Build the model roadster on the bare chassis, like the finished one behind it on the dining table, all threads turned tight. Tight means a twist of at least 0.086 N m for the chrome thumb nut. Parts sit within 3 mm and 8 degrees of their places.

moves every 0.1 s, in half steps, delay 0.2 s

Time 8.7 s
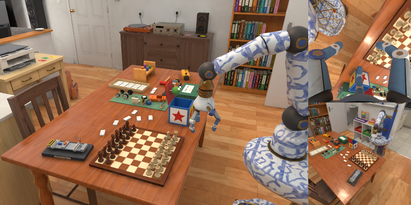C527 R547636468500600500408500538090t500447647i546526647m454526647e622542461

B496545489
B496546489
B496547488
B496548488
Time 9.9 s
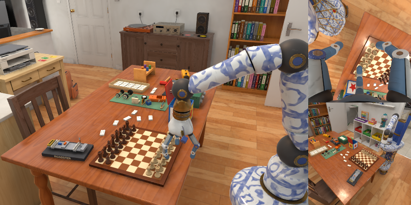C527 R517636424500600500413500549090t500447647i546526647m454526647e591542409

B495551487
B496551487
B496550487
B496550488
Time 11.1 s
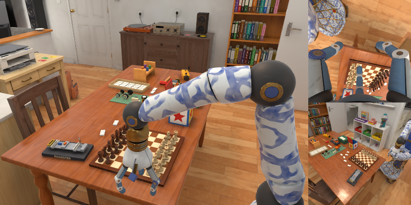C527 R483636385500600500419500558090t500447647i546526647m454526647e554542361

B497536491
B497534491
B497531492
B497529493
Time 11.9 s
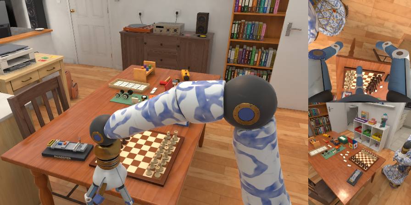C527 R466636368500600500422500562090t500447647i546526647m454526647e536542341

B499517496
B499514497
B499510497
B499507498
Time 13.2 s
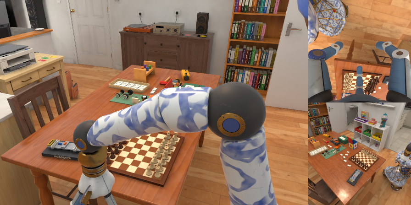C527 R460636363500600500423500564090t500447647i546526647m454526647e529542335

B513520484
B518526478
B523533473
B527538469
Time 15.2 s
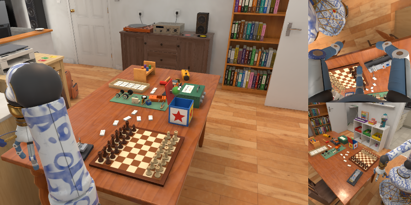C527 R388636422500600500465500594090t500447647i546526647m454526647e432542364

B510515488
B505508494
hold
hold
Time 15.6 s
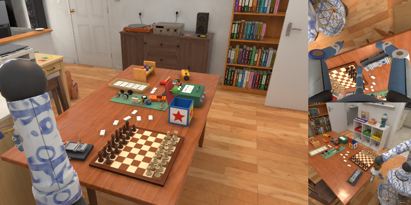C527 R383636429500600500470500595090t500447647i546526647m454526647e426542368

hold
hold
hold
R502500511500502500500
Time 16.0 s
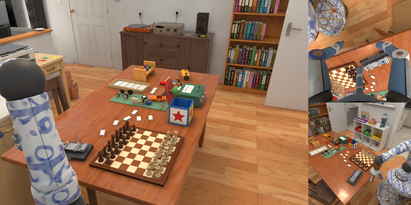C527 R383636430500600500470500595090t500447647i546526647m454526647e426542368

R503502524500504500500
R504504541500506500500
R506506558500510500500
R511508579500516500500
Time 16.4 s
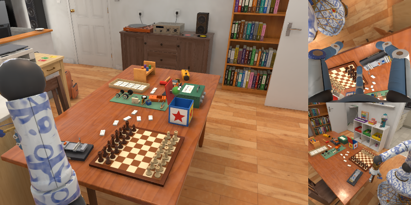C527 R384636433500600500472500596090t500447647i546526647m454526647e424543371

R511510594500522500500
R513510603501524502500
R515512607501526502500
R513512609503528500500
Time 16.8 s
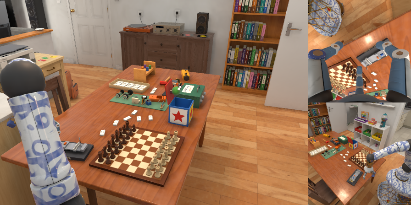C527 R386638452500600499485501599090t500447647i546526647m454526647e418549385

R513512609503528500500
R513516603501526502500
R511526594501522502500
R506540564503516500500
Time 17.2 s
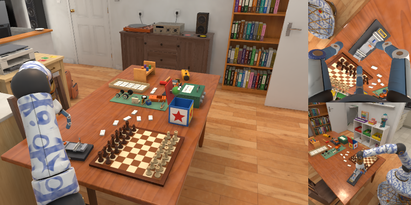C527 R389641475500600499506501600090t500447647i546526647m454526647e414562403

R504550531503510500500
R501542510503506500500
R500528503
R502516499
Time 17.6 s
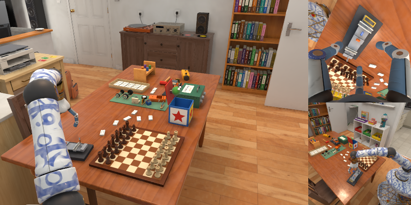C527 R390650487500600499517501599090t500447647i546526647m454526647e412571411

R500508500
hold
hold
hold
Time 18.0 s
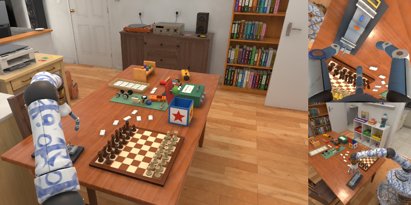C527 R390653487500600500518500598090t500447647i546526647m454526647e412572411

R493504495
R482510492
R470516487500502500500
R461524483500504500500
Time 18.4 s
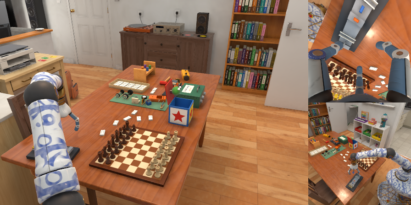C527 R389654487500600500517500598090t500447647i546526647m454526647e411572411

R463534485
R468542488
R483550493
R495554497
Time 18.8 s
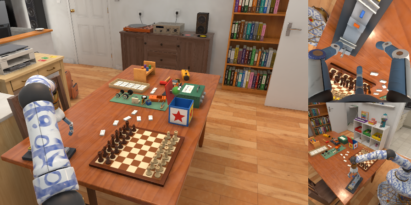C527 R381660484500600500519500598090t500447647i546526647m454526647e407574410

R499546498
R500532500
R502522499
R502524499
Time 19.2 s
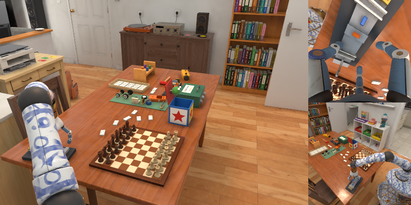C527 R380671483500600500519500598090t500447647i546526647m454526647e405578412

R501524502t500499500
R501522502
hold
Rt500498502
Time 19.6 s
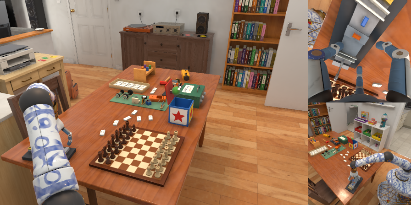C527 R380671483499600498519502598089t500448646i546526647m454526647e406579413

Rt500503502i498499500m502499500
Rt500509502i493496500m507496500
Rt500512501i490495500m510495500
Rt500512501i490494500m510494500
Rt500512501i489494500m511494500
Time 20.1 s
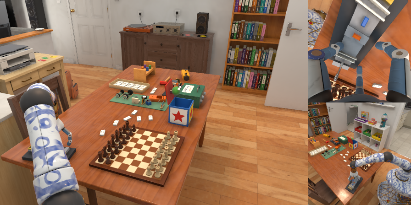C527 R380671482499600497519503598081t500450646i542524647m458524647e406579413

Rt500512501i489494500m511494500
Rt500512500i489494499m511494499
Rt500512500i489494499m511494499
R502522509507502496500t500512500i495497500m505497500
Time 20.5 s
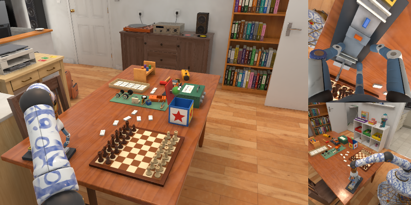C527 R380671482499600497519503598060t500453647i529517647m471517647e406579413

Rt500512500i496497500m504497500
Rm502499500
Ri498499500m502499500
hold
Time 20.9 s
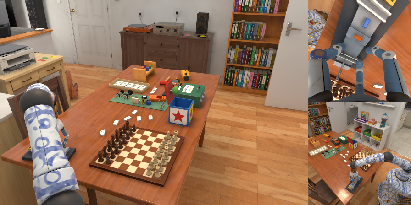C527 R380671482499600496519504598047t500453647i521512647m479512647e406579413

Rt500504500i496498499m504498499
Rt500513498i487492494m513492494
Rt500523495i477487486m523487486
Rt500530493i475485482m526485482
Rt500529493i483491488m517488487
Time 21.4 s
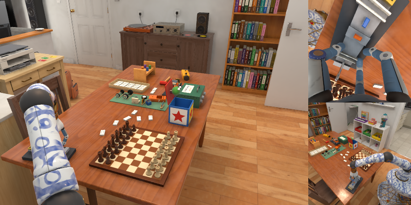C527 R380672482499600496519504598028t500454645i508504641m492507642e406579414

Ri486496493m513493492
R505518514i487499494
Rt500525494
R505516514i488499493m512497493
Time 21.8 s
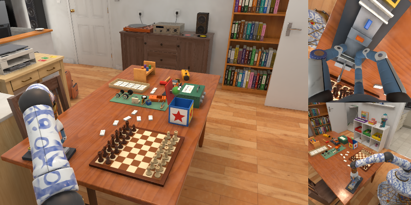C527 R379672481499600496519504598020t500457645i505496638m495498638e406579413

R505506514t500516497i499506500m500504500
R505496514t500500501i523520508m475518508
R505484514t500488502i536526509m458527508
R504478510t500487501i539526506m458526507
R503482503503500500500t500489500m463521501
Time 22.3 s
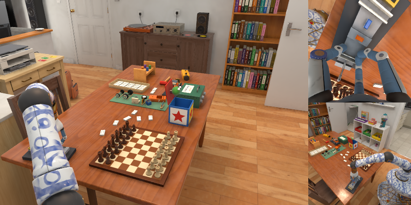C527 R379671482500600498519502598025t500456646i510502641m493503640e406578413

R500490500t500496500m487508499
R500496500m497502499
Rm502499500
hold
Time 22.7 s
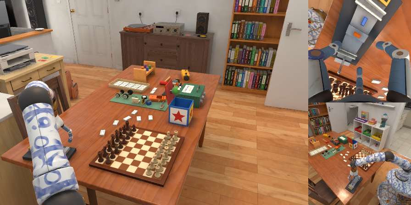C527 R380668483500600500520500598097t500444647i548527647m449529646e406576412

hold
R490500498
R479500494
R468500491500498500500
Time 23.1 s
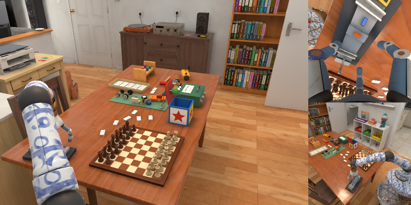C527 R379667483500600500520500598097t500444647i549528647m451528646e406576411

R464500489
R471500491500498500500
R479500494
R490500498
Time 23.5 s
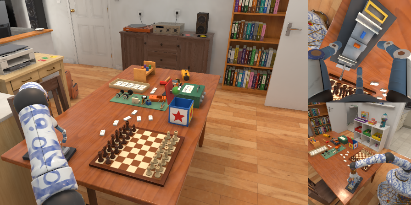C527 R373667481500600500519500598097t500444647i549528647m451528646e403577411

hold
hold
R500510500
R497518500
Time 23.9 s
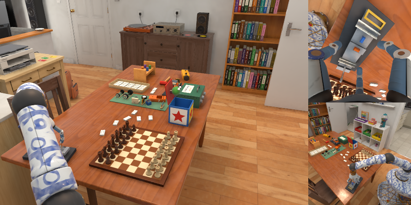C527 R371667481500600500518500598097t500444647i549528647m451528646e402578410

R497524500
R499524498
R500520500
R498516501
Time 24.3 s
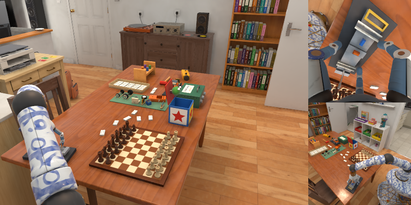C527 R370672481500600500518500598097t500444647i549528647m451528646e401580411

hold
R500502500
hold
hold
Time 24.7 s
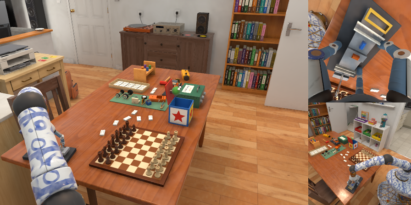C527 R370675481500600500518500598097t500444647i549528647m451528646e401581412

Rt500505500i495497500m506497500
Rt500511500i490494500m510494500
Rt500511500i490494500m511494500
Rt500509500i490494500m511494500
Rt500511500i490494500m510494500
Rt500512500i489494500m510494500
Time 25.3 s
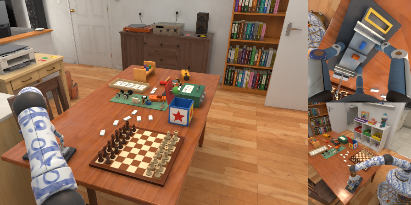C527 R370674481500600500518500598075t500454647i539523647m461523646e401581412

Rt500502500i489494500m510494500
Rt500498499i489493500m510494500
Ri490493499m510493500
Rt500514497i490493495m509494496
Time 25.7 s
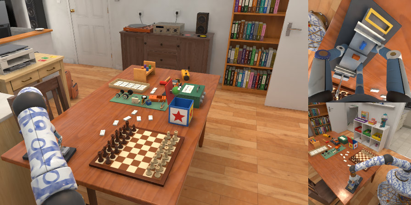C527 R370674481500600500518500598057t500459647i529518647m471518647e401581412

Rt500525494i480487489m519488490
Rt500531490i474482483m526483483
Ri477482485m523483485
Rt500530489i480482486m519482486
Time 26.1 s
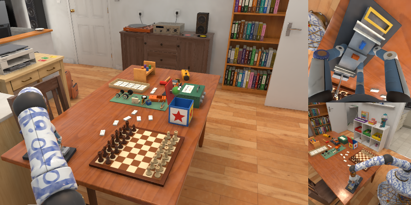C527 R370675481500600500518500598047t500460647i521517646m478516646e401581412

Rt500530490i485483489m515484489
hold
hold
R500490503
R500480503
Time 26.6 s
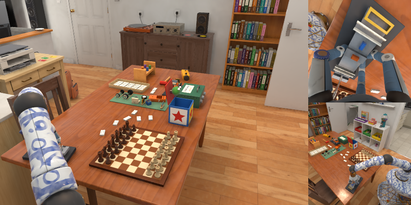C527 R370675480500600498518502598035t500461646i511515642m488515642e401582412

R500470503
R500458500
R502446499
R502426499
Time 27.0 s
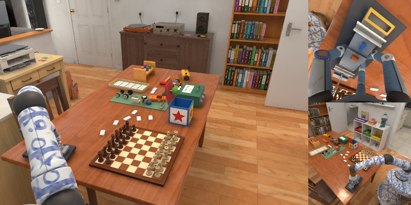C527 R370671481500600500518500598035t500461647i510515642m488515642e401579411

R500412500
R503406497
R522410489
R545418476
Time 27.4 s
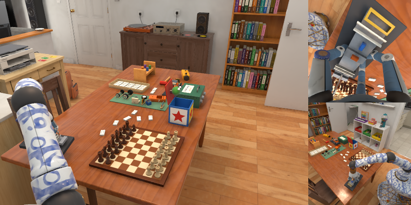C527 R370654481500600500518500598035t500461647i510515641m489515642e403574408

R569442463
R582470454
R588486452
R591490452
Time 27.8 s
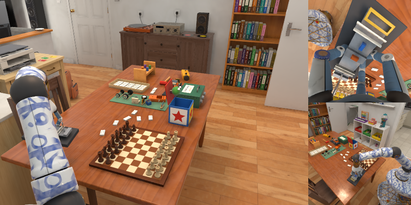C527 R381644475500600501518499598035t500461647i510515641m489515642e409564402

R591492452
R591492452
R591492452
R589490453
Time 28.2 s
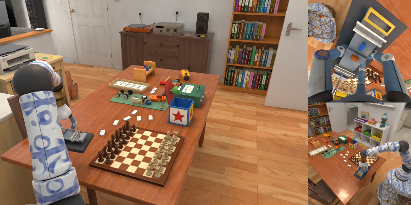C527 R404644463499600501518499598035t500461647i510515641m489515642e422550389

R588490452
R588490452
R589490453
R589492453
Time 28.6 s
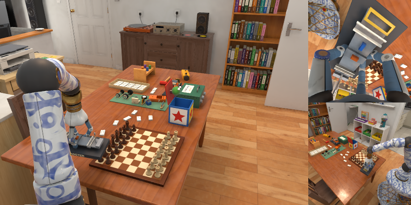C527 R423643452499600501518500598035t500461647i510515641m489515642e431544379

R589492453
R588490455
R581492458
R570492462
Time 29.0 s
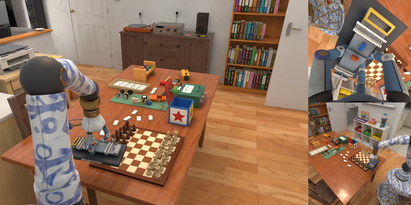C527 R443643442499600501518500598034t500461647i510515641m489515642e438541370

R557492468
R547492475
R534492484
R522492489
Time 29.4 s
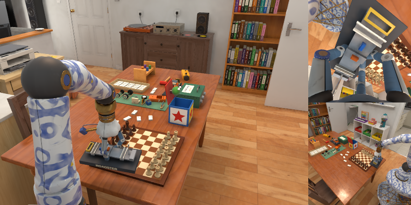C527 R456643435499600500518500598034t500461647i510515641m489515642e441540366

R510492494
hold
hold
R500490500499500498500
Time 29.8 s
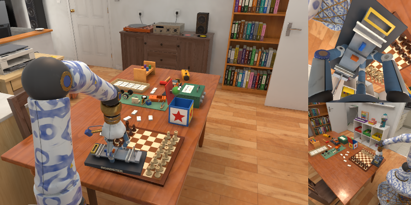C527 R459643433499600500518500598034t500461647i510515641m489515642e441540365

R500484500e497492497
R500472500e497478497
R499458498e500464497
R500446500e500458494
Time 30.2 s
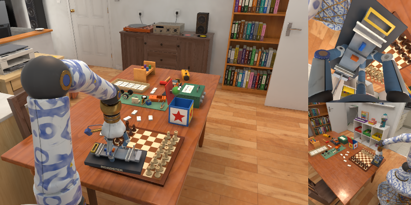C527 R459641433500600500518500598034t500461647i510515641m489515642e441538365

R500440500e501458492
R499446498e500460494
R500452497e500460497
R500454500e500460497
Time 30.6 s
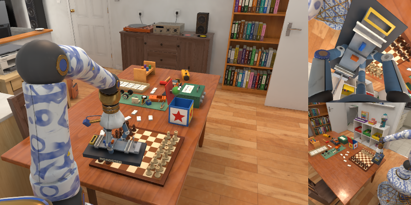C527 R459632433500600500518500598034t500461647i510515641m489515642e441531364

R500454500e500460497
R500452500e500460497
R500454500e499460498
R502454499e500460497
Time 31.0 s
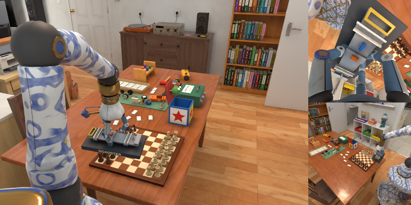C527 R459623433500600500518500598034t500461647i510515641m489515642e441522364

R500454497e500460497
R499456498e500460500
R500466500e498462504
Re498480507
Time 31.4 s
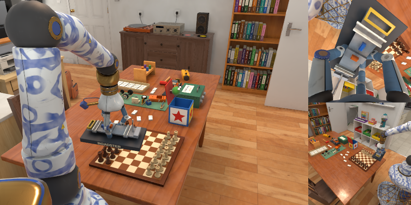C527 R459613433500600500518500598034t500461647i510515641m489515642e441511364

hold
R499492498
hold
hold
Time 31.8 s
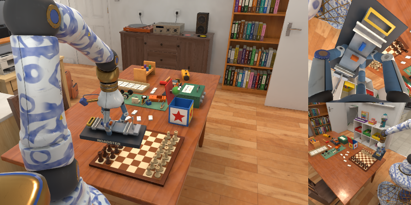C527 R459612433500600500518500598034t500461647i510515641m489515642e441509365

E499500
E487501
E462503
E429507
E397510
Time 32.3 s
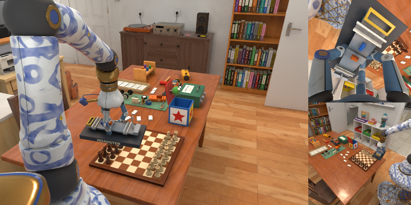C527 R459612433500600500518500598034t500461647i510515641m489515642e441509365

E372513
E357514
E353514
E360513
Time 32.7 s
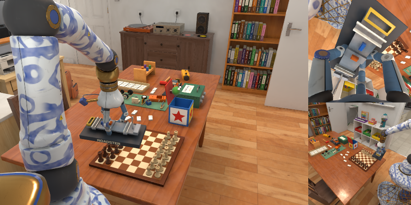C527 R459612433500600500518500598034t500461647i510515641m489515642e441509365

E379512
E408509
E443506
hold
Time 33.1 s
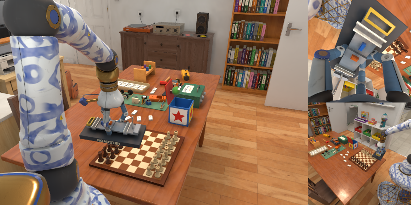C527 R459612433500600500518500598034t500461647i510515641m489515642e441509365

hold
hold
hold
hold
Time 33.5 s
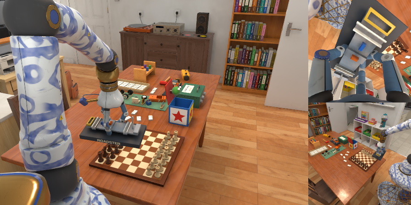C527 R459612433500600500518500598034t500461647i510515641m489515642e441509365

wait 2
B499499501
B497496503
B495492506
B493488509
B490484512
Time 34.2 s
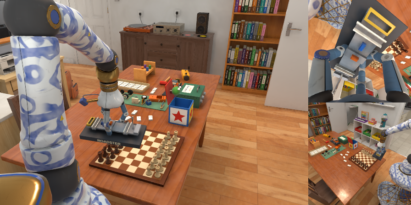C527 R460612433500600500517500598034t500461647i510515641m489515642e442509364

B488481515
B486478517
B485475519
B483472521
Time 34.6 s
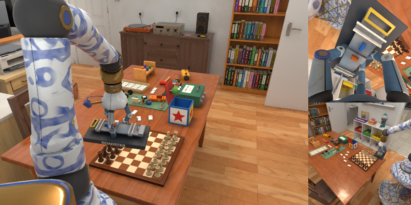C527 R465612429500600500513500599034t500461647i510515641m489515642e450509360

B481470523
B480467525
B478465527
B477463529
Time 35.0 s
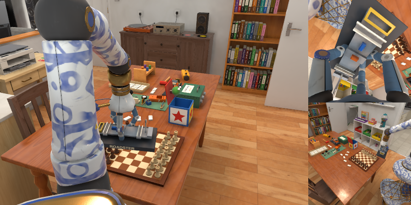C527 R472612424500600500506500600034t500461647i510515641m489515642e463509354

B476461530
B476459531
B475458532
B474457533
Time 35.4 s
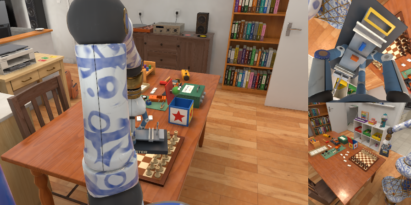C527 R483612419500600500497500600034t500461647i510515641m489515642e479509348

B474457533
B474457533
B474457533
B474457533
